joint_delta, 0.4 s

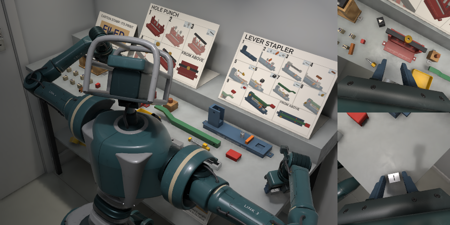R joints 77 96 -78 125 -79 67 -29, 357 -346 21, 24 32 -92, 82 -57 1, 45. L joints 92 95 -60 116 -90 99 34, 367 467 181, 40 10 -91, 24 -97 0, 40. Torso joints 258. Base. Camera -554 -658 966, 61 54 -58, 66 -75 1

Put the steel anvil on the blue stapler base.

R500500500500500500500455 L500500500500500500500499 B500500500
